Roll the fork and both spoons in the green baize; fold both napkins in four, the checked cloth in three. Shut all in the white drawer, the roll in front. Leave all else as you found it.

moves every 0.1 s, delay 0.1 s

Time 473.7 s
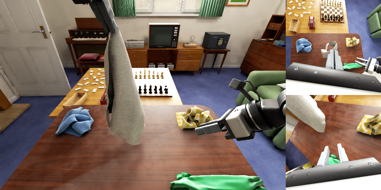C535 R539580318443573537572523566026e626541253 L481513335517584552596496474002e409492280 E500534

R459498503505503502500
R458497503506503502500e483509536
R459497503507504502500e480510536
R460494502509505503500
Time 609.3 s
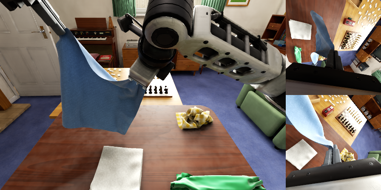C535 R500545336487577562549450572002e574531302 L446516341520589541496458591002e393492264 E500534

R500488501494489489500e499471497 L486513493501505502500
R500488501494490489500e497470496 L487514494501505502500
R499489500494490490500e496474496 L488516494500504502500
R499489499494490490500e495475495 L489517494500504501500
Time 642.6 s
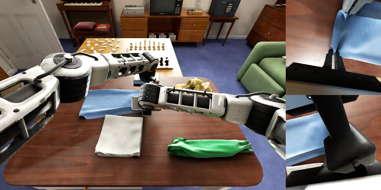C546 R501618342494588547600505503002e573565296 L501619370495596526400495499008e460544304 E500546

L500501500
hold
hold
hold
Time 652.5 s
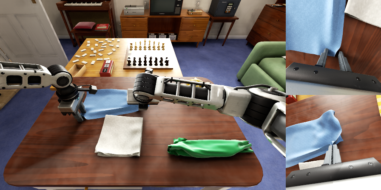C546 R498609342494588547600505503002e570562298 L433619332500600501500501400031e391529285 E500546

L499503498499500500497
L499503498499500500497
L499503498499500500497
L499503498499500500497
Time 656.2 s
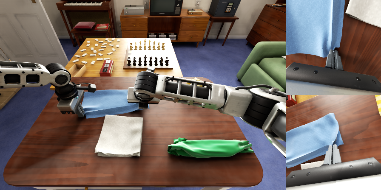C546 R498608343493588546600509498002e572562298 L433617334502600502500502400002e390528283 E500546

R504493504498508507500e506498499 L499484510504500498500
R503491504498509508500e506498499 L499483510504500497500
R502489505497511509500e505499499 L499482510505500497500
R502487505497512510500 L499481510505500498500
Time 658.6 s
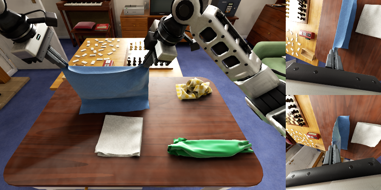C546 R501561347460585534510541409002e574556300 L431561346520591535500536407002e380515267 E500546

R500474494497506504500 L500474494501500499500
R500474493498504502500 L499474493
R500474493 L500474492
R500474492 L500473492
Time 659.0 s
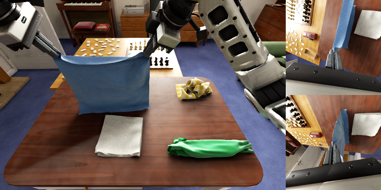C546 R501551344458584534501537407002e572553301 L431551344521591536501537407002e379513265 E500546

R500474492e502479505 L500474492e501490496
R500475492e507474504 L500476493e501489496
R501478494e509475502 L500479494
R500483495e507480501 L500483495
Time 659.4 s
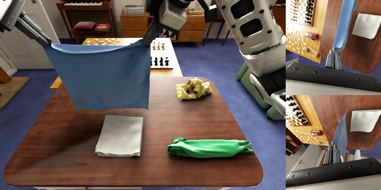C546 R501540341458584534500538407002e572544303 L431540341521591536501537407002e380509263 E500546

R500489496e505488500 L500488496
R500493498e503492500 L500492498
R500496499e501498500
hold
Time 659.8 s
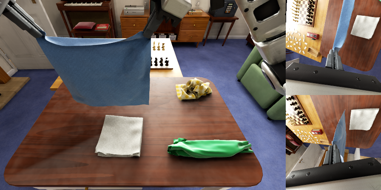C546 R501534339458584534500537407002e574537304 L431534339521591536501537407002e380508263 E500546

hold
hold
hold
hold
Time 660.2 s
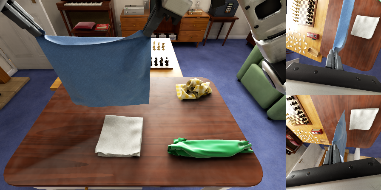C546 R501534339458584534500537407002e574537304 L431534339521591536501537407002e380507263 E500546

hold
hold
hold
hold
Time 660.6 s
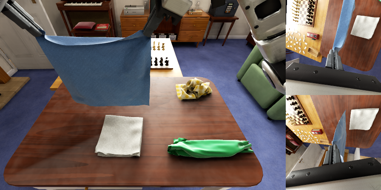C546 R501534339458584534501537407002e574537304 L431534339521591536501537407002e380508263 E500546

hold
hold
hold
hold
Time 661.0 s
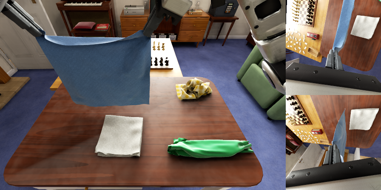C546 R501534339458584534501537407002e574537304 L431534339521591536501537407002e380508263 E500546

hold
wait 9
R499501500 L499501500
R498502501 L498502500501500500500
R497504502501500500500 L497505501
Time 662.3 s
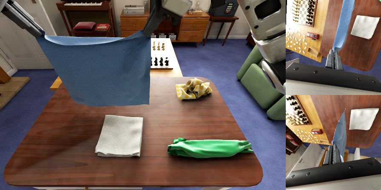C546 R501534339458584534501537407002e574537304 L430534339521591536501537407002e380508263 E500546

R496506502 L495507502501500500500
R495508503501500501500 L494510503
R494510503501500500500 L493511504501500500500
R495512505502500500500 L493512506502500500500
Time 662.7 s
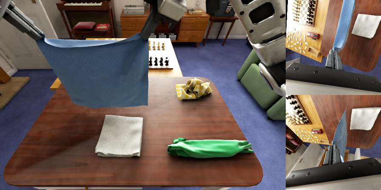C546 R499537340457584535500539408002e573540304 L428538340521590537501538408002e379510262 E500546

R495512508502500500500 L493513507502500500500
R496513511502500500500 L494515510502500500500
R497514514503500500500 L496515514503500500500
R498515518503500500500 L497516518504500500500
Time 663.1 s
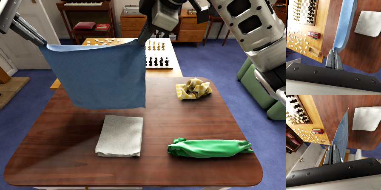C546 R497543344458583537501542409002e573543303 L426544344521589540501541409002e378513262 E500546

R500516521503500500500 L499517521504500500500
R500518522504500500500 L500519522504500501500
R500518523505500500500 L500520523504500500500
R500519523505501500500 L500520523505500500500
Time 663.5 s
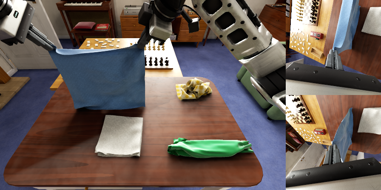C546 R497550353458581542501546411002e573547303 L425552353521587545500546411002e379515266 E500546

R500520522505501500500 L500521522505500500500e504503508
R500521521505500500500 L500522522506500500500
R500521522505500501500 L500521522506499500500
R500521522505500501500 L500521521505499500500
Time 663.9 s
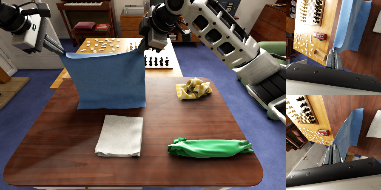C546 R497558363458577547501552415002e572551302 L425561363521583551500553415002e381517270 E500546

R500521521505500500500e500507498 L500521521505500500500
R500521520505500500500 L500521521505500500500
R501520521505500500500 L500522520504500500500
R500521520504500500500 L500521519504500500500
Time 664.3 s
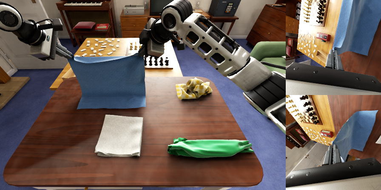C546 R497568372457574553501558419002e572555301 L425570372521579557501558419002e384521276 E500546

R500521519504500500500 L500521519504500500500
R500521519504500500500 L500521519504500500500e509506512
R500520519504500500500 L500521519504500500500
R500520519504500500500 L500521519504500500500
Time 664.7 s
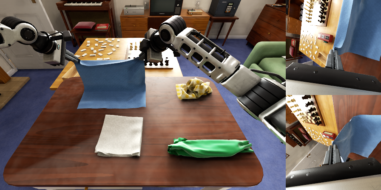C546 R497576380458571556501562422002e569557300 L425578379521577561500562422002e387523280 E500546

R500520519504500500500 L500521519504500500500
R500520519503501500500 L500520519504500500500
R500519517503501500500 L500519518504499500500
R500517515503500500500 L499516515503499500500
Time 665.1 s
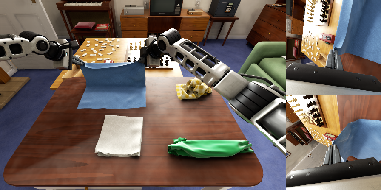C546 R496586389458568560500567425002e564560300 L425588388521573565500567426002e393531287 E500546

R500513512503500500500 L499513512502500501500
R500508508 L500509509502500500500
R500505505501500500500 L500506506
hold
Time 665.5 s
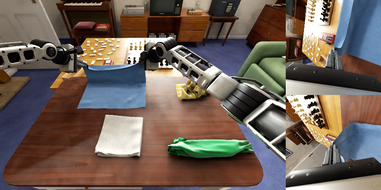C546 R496591393458566562501569428002e561561300 L425593393521571567501569427002e396534289 E500546

R500500501
hold
hold
L500500500
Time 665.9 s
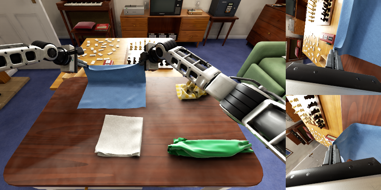C546 R496591394458566563501569428002e560561300 L425594394521571568501569428002e396534289 E500546

hold
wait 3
R501501498 L500500498
R501501494499500500500 L500501494499500500500
R502502489498500500500 L501501489498500500500
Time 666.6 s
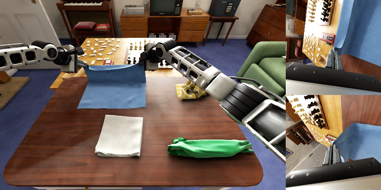C546 R497591393458566562501569428002e561561300 L425594393521571568501569428002e396534289 E500546

R502503486497500500500e512503497 L501502485497500500500
R502504481496500500500 L501503481496500500500
R502504479496500500500 L501503479496500500500e490491492
R502505477496500500500 L501504478496500500500
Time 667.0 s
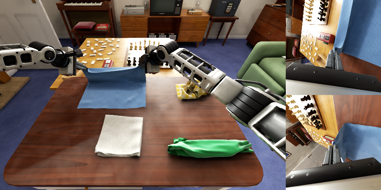C546 R497592388458568560501566425002e566563299 L426595387521573565501566425002e393532286 E500546

R501506477496500500500 L501504478496500500500
R501507477496500500500 L501507478496500500500
R500507477496500500500 L500507478496500500500
R500509478497500500500 L500508479497501500500
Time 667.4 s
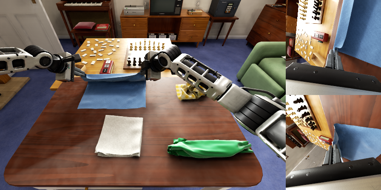C546 R498595377458571556500562421002e571567296 L426597378521577560501562421002e388530282 E500546

R500510479497500500500 L500508481498501500500
R500511481 L500510482498500500500
R500512482 L500511483
R500513482e510508492 L500512484
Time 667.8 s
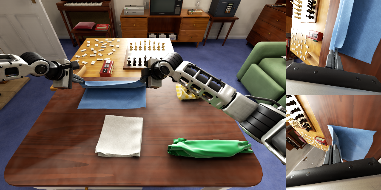C546 R498600367458573553500559419002e575572291 L426602368521579557501559419002e384531276 E500546

R500513483 L500512485e494502493
R500513485 L500512486e496500494
R500512487501500500500 L500511488501500500500
R500512488 L500511489
